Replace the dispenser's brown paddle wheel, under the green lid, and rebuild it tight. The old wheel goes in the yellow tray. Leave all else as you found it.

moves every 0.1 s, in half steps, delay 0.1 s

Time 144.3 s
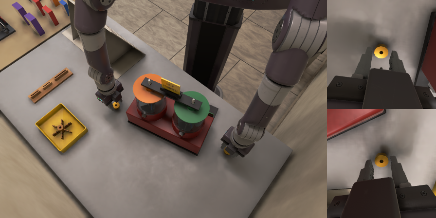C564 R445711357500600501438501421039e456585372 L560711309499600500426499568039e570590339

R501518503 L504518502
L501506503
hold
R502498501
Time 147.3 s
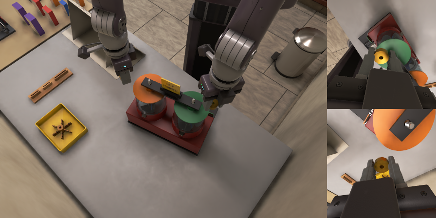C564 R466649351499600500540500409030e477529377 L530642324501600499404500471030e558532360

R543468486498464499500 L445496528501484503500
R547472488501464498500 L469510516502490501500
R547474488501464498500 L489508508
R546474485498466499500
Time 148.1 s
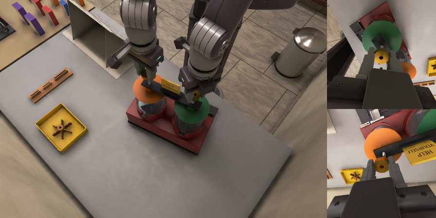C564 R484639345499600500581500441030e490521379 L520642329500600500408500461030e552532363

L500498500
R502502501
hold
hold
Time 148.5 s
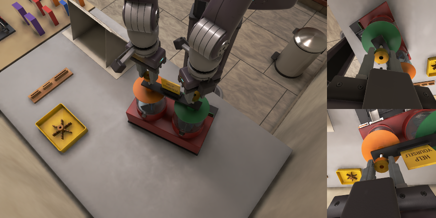C564 R485641345500600500583500444030e491522377 L519642329500600500408500461030e552532363

hold
hold
L501498503
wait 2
R503500504 L503502504
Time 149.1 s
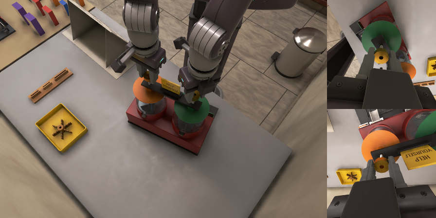C564 R485641345500600500583500444030e491522377 L519642329500600500408500461030e552532363

R503504504 L503504504
R503506504 L504506502
R502506501 L502506501
R502508501 L502508501
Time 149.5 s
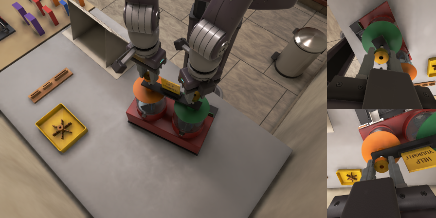C564 R485642345500600501583500444030e491523377 L520643329500600500408500461030e551533363

R502510501 L501508503
R502510501 L501508503
R501506503 L502506501
hold
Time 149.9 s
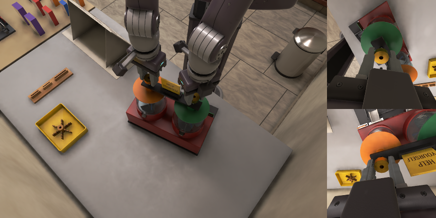C564 R485645345500600500583500444030e491525375 L519645329500600500408500461030e551534362

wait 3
L501498503
R503498504
hold
hold
R504500502 L503500504
R504504502 L503504504
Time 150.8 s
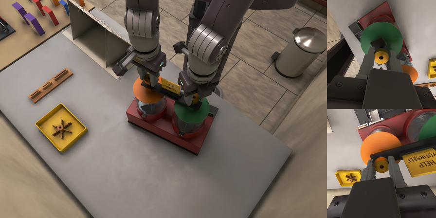C564 R485645345500600500583500444030e491525375 L519646329500600500408500461030e551535362

R503508504 L501508503
R503512504 L501512503
R503510504 L501510503
R503506504500500500500 L503506504
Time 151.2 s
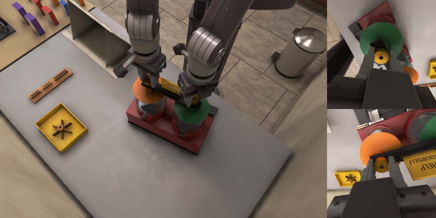C564 R485647345500600500583500444031e491526374 L519648329500600500408500461030e550536362

hold
R503504504500506500500 L503500504500506500500
R503504504500542500500 L503500504500542500500
R503504504500580500500 L501500503500580500500
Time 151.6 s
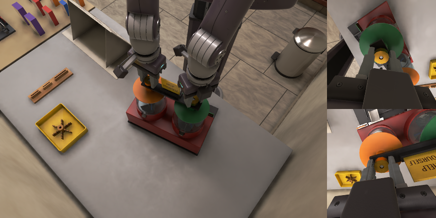C564 R485648345500600500582500443030e491527374 L519648329500600500407500463030e550537361

R503504504500598500500 L503500504500596500500
R503504504500600500500 L503502504500596500500
R503504504502600501500 L503502504500598500500
R503504504502600501500 L503502504500600500500
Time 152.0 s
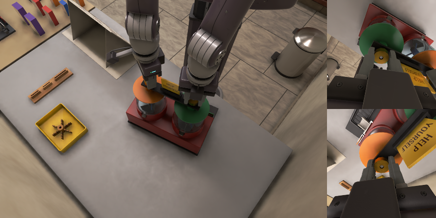C564 R485648345500600500528500404030e491527374 L519648329500600500404500528030e550537361

R503504504501600503500 L503502504500598500500
R503504504502602501500 L503502504500598500500
R504504502502600501500 L503502504500598500500
R503504504502600501500 L503502504500600500500
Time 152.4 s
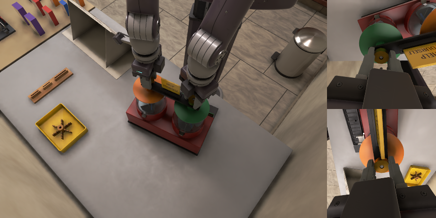C564 R485648345500600500454500411030e491527374 L519648329500600500449500586030e550537361

R503504504502600501500 L503502504500600500500
R503504504502600501500 L503502504500598500500
R503504504500602500500 L503502504500598500500
R503504504500600500500 L503502504500598500500
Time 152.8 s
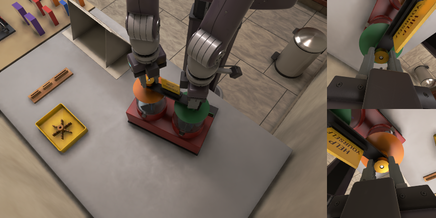C564 R485648345500600500406500467030e491527374 L519648329500600500522500598030e549537361

R503504504502600501500 L503502504500600500500
R503504504502600501500 L503502504500598500500
R503504504502602501500 L503502504500598500500
R503504504502600501500 L503502504500596500500
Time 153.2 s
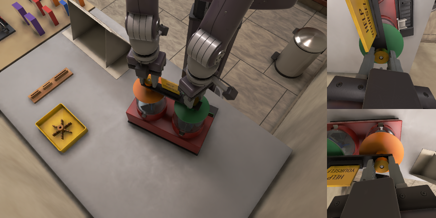C564 R485648345500600500409500542030e490527374 L519649329500600500583500556030e549537361

R503504504502600501500 L503502504500600500500
R503504504502592501500 L503502504500592500500
R503504504502558501500 L503502504500556500500
R503504504502520501510 L503502504500520500510
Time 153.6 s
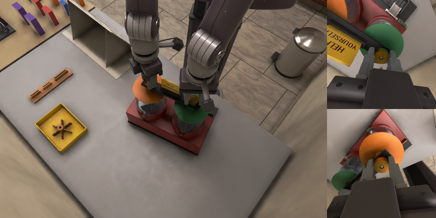C564 R485648345500600500461501592030e490527374 L519649329500600500599500487030e549537361

R503504504502504501509 L503502504500504500509
hold
R502498501500500500500 L502498501
R502498501500492500500 L502498501500492500500
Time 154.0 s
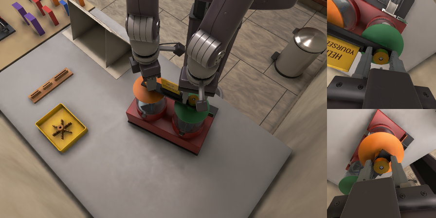C564 R485649345500600500469500595039e491528374 L520649329500600500598500479039e549537361

R501498503500454500500 L501498503500454500500
R502498501498414499500 L501498503500414500500
R502498501498400499500 L502498501500398500500
R502498501500396500500 L502498501500394500500
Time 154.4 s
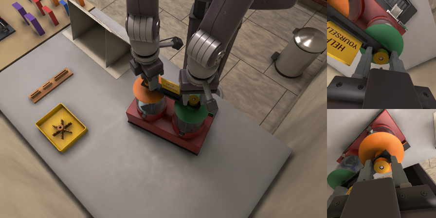C564 R485648345500600500439500579039e490527374 L519649329500600500599500513039e549537361

R504496502500394500500 L501498503500396500500
R504496502500394500500 L501498503500396500500
R501498503500396500500 L502498501500396500500
R501498503501396498500 L502498501500396500500
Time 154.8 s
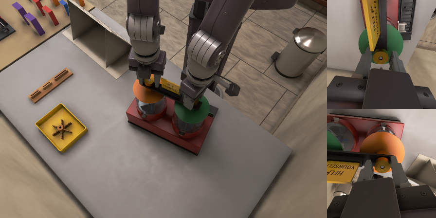C564 R485648345500600500400500510039e491527374 L519649329500600501559499581039e549537361

R503498504501394498500 L501498503500394500500
R504498502498394499500 L501498503500394500500
R502498501498394499500 L502498501500394500500
R501498503500396500500 L502498501500396500500
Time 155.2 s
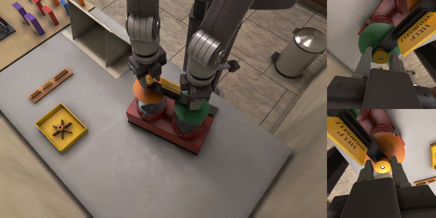C564 R486648345500600500425500434039e491527374 L519649329500600500481500598039e549536361

R501498503500394500500 L502498501500394500500
R501498503500394500500 L502498501500394500500
R501496503498396499500 L502498501500396500500
R503496504498394499500 L501498503500394500500
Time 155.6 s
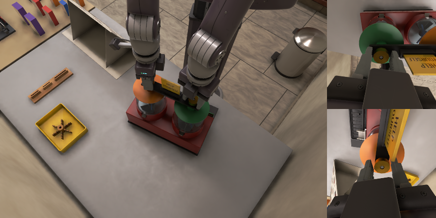C564 R485648345500600500496500400039e491527374 L519649329500600500416500554039e549536361

R501498503500394500500 L501498503500392500500
R502498501500402500500 L504498502499400502500
R502498501500440500500 L504498502499442502500
R502498501500480500500 L502498501500480500500
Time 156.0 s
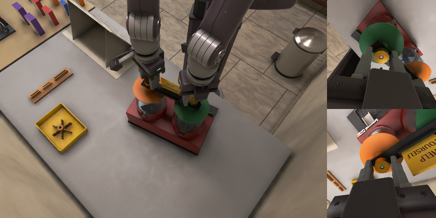C564 R485648345500600500568500427039e491527374 L520649329500600500403500478039e549536361

hold
R501498503
R501498503500500500482 L501498503500502500482
hold
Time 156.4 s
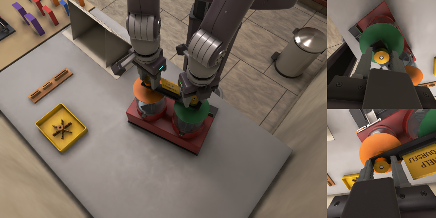C564 R485648345500600500574500433039e491527374 L520649329500600500405500469039e549536361

hold
hold
R502498501500508500500 L503498504500508500500
R502498501500546500500 L501498503500546500500
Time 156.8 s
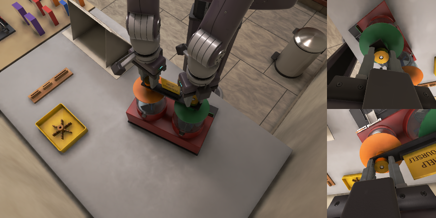C564 R485648346500600500574500433030e491527374 L519648329500600500405500469030e549536361

R502498501499586502500 L501498503500586500500
R502498501499602502500 L501498503500602500500
R502498501500606500500 L501498503500604500500
R501498503499606502500 L501498503500604500500
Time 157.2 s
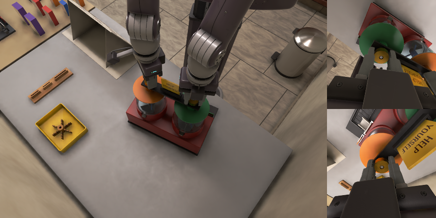C564 R485648345500600500529500404030e491527374 L519649329500600500403500523030e549536361

R501498503501604503500 L501498503500604500500
R501498503502604501500 L503498504500606500500
R501498503502604501500 L503498504500606500500
R503498504502606501500 L503498504500606500500
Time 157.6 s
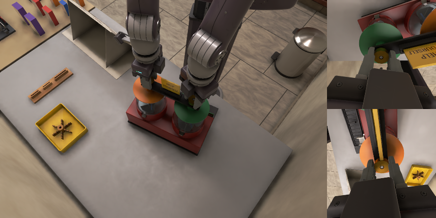C564 R485648345500600500451500413030e491527374 L519649329500600500449500586030e549536360

R502498505502606501500 L503498504500604500500
R502498505502606501500 L503498504500606500500
R502498505502604501500 L503498504500606500500
R502498505502606501500 L503500504500606500500
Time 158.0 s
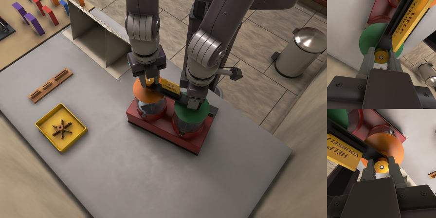C564 R485648345500600499403500477030e491527374 L519649329500600500529500596030e549536360

R502498505502608501500 L503500504500606500500
R504498506502606501500 L503500504500606500500
R504498506502606501500 L503500504500606500500
R504498505503606499500 L503500504500606500500
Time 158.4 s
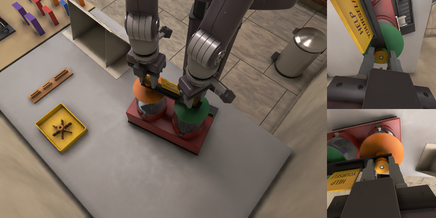C564 R485648345500600499422501563030e491527374 L519649329500600500593500536030e549536360

R504498505503598499500 L503500504500598500500
R504498505502560501500 L503500504500560500500
R504498505502520501500 L503498504500520500500
L503498504500504500500
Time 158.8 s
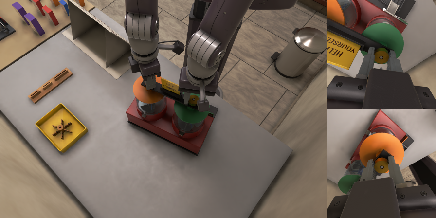C564 R485648345500600499468501595030e490527374 L519649329500600500598500481030e549536360

hold
hold
R505498503503500499510 L503498504500498500510
R505498503503500499509 L503498504500498500509
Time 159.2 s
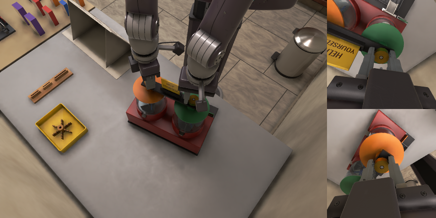C564 R485648345500600499469501595030e490527374 L519649329500600500598500478030e549536360

hold
hold
R502500501500492500500 L502500501500492500500
R501500503500454500500 L500500500500456500500
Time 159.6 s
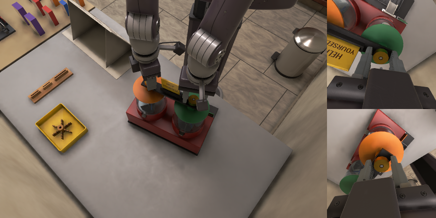C564 R485648345500600500470500595039e491527374 L520649329500600500598500479039e549536360

R501498503500414500500 L500498500500416500500
R502498501500398500500 L501498503500398500500
R504498502500394500500 L503498504500394500500
R503498504500394500500 L502498501500392500500
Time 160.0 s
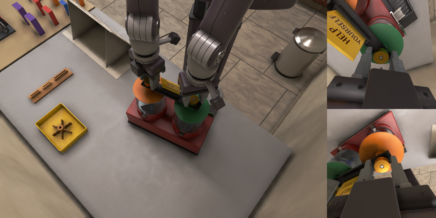C564 R485648345500600500425500566039e491527374 L519649329500600501595499532039e549536360

R501498503499394497500 L502498501500392500500
R502498501499392497500 L501498503500394500500
R502498501500396500500 L499498502500396500500
R503498504500396500500 L502498501500396500500
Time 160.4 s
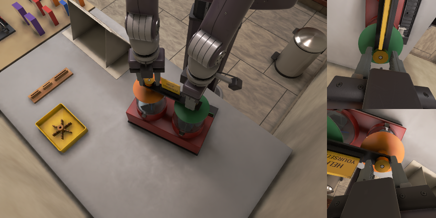C564 R485648345501600500401501489039e491527374 L520649329500600501541499591039e549536360

R503498504500394500500 L502498501500394500500
R502498501498394499500 L502498501500394500500
R502498501498396499500 L503498504500396500500
R501498503500394500500 L501498503500394500500
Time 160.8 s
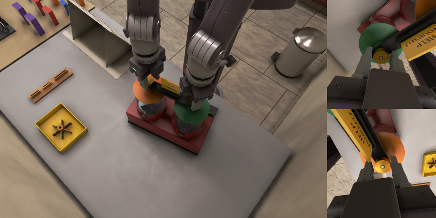C564 R485648345500600500439500421039e491527374 L519649329500600500462500592039e549536360

R501498503500394500500 L502500501500396500500
R501500503498394499500 L504500502500394500500
R501500503498394499500 L504498502500394500500
R503498504500394500500 L501498503500394500500
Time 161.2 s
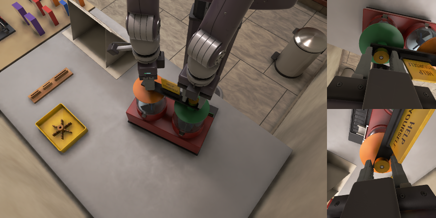C564 R485648345500600500516500401039e491527374 L520649329500600500407500536039e549536360

R503498504500404500500 L501498503500402500500
R502498501500442500500 L502498501499440502500
R502498501500480500500
L502498501500498500500
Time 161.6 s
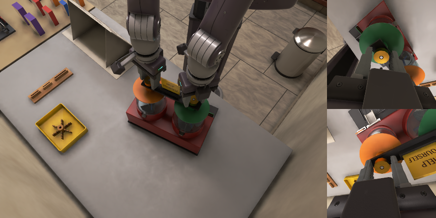C564 R485648345500600500573500432039e491527374 L519649329500600500405500470039e549535360

R501498503
hold
R501498503500500500482 L501498503500502500482
hold
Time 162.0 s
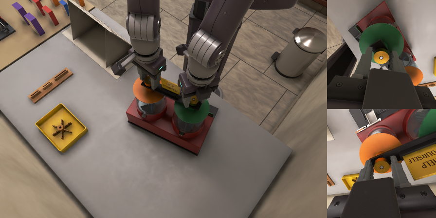C564 R485648346500600500575500433039e491527374 L519649329500600500405500469039e549535360

L503498504500500500500
hold
R502498501500508500500 L503498504500508500500
R502498501500546500500 L503498504500544500500
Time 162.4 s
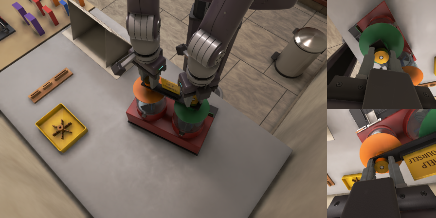C564 R485648346500600500575500433030e491527374 L519649329500600500405500470030e548535360

R502498501500586500500 L501498503500584500500
R502498501499602502500 L501498503500604500500
R502498501499606502500 L501500503500606500500
R501498503500606500500 L503500504500606500500
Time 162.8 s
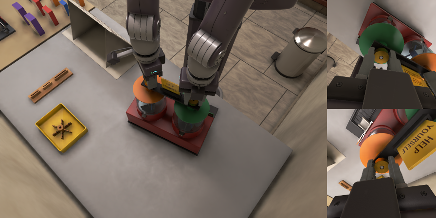C564 R485648345500600500529500404030e491527374 L519649329500600500403500523030e548535360

R501498503502606501500 L503500504500606500500
R501498503501606503500 L503500504500606500500
R501498503502604501500 L503500504500604500500
R500498504502606501500 L503500504500606500500
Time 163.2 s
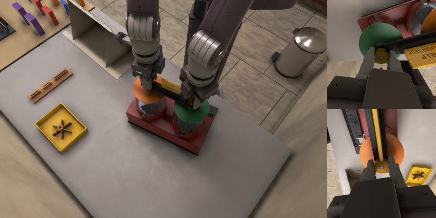C564 R485648345500600500442500419030e491527374 L519649329500600500459500591030e548535360

R502498505502606501500 L503500504500608500500
R502498505502604501500 L503500504500604500500
R502498505502604501500 L503500504500604500500
R502498505502606501500 L503500504500606500500
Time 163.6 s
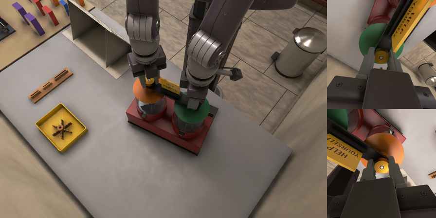C564 R485648345500600499403500477030e491527374 L519649329500600500529500596030e548535360

R504498506502606501500 L503500504500606500500
R504498506502606501500 L503500504500606500500
R504498506503606499500 L503500504500606500500
R504498506503604499500 L503500504500604500500
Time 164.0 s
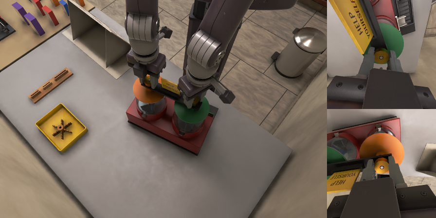C564 R485648345500600499417501555030e491527374 L519649329500600500590499544030e548535360

R504498505502598501500 L503500504500598500500
R504498505502562501500 L503500504500562500500
R504498505503520499510 L503500504500520500510
R505498503503502499509 L503500504500502500509
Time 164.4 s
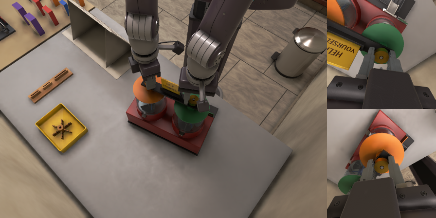C564 R485648345500600499468501595030e490527374 L519649329500600500598500480030e548535360

R504498502
hold
R502498501500492500500 L500498500500492500500
R502498501500454500500 L500498500500454500500
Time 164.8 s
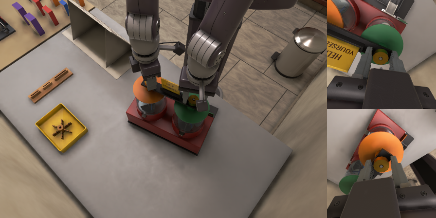C564 R485648345500600500469500595039e490527374 L520649329501600500598500479039e548536360

R502498501500414500500 L502498501499416502500
R502498501500398500500 L501498503499398502500
R504498502500394500500 L501498503500394500500
R503500504498394499500 L502498501500394500500
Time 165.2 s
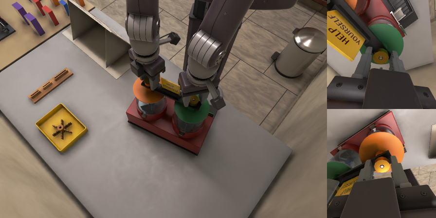C564 R485648345500600500424500565039e491527374 L519649329500600500595500533039e548535360

R501500503499396497500 L502498501500396500500
R502498501500394500500 L501498503500394500500
R502498501500396500500 L501498503500394500500
R503498504500396500500 L502498501500394500500
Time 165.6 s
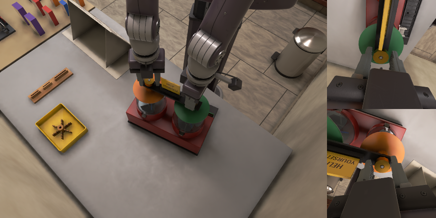C564 R485648345500600500401500489039e491527374 L519649329500600500541500591039e548535360

R503498504500394500500 L502498501500394500500
R501498503500394500500 L501498503502394501500
R502498501498396499500 L503500504502396501500
R502498501499394497500 L504500502500396500500
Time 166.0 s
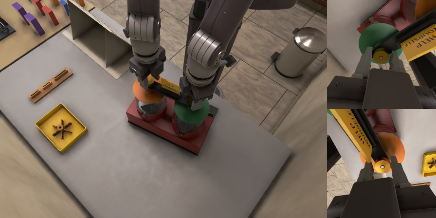C564 R485648345500600500439500421039e491527374 L519649329500600500462500592039e548535360

R501498503500394500500 L502498501500394500500
R501498503500394500500e504500497 L502498501500394500500e504506505
R503498504500392500500 L502498501500392500500
R503498504498394499500 L502496501500392500500
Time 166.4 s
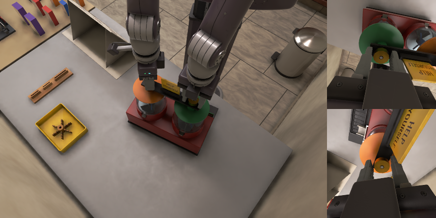C564 R485648345500600500515500401039e491527374 L520649329500600500407500537039e549536360

R501498503498402499500 L501498503500402500500
R501500503500438500500 L501500503500440500500
L502498501499480502500
R502498501500498500500 L502498501
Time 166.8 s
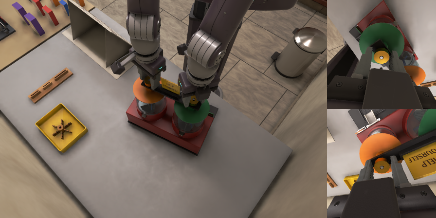C564 R485648346500600500574500432039e491527374 L519649329500600500404500471039e549536360

hold
R501498503500500500482 L503498504500502500482
hold
hold
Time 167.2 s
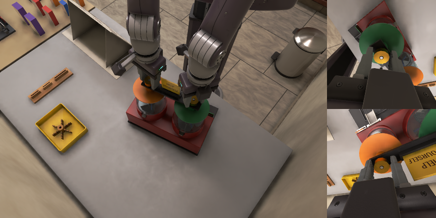C564 R485648346500600500575500433031e491527374 L519649329499600500405499469030e549536360

hold
R502498501500508500500 L503498504500508500500
R502498501500546500500 L503498504500544500500
R502498501500586500500 L501500503500584500500
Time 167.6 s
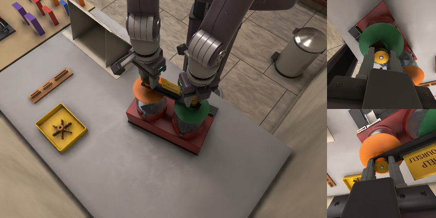C564 R485648346500600500569500428030e491527374 L519649329499600500403499477030e549536360

R502498501499602502500 L501500503500602500500
R502498501501604503500 L501500503500606500500
R502498501502604501500 L501500503498606499500
R502498501502606501500 L501500503498606499500
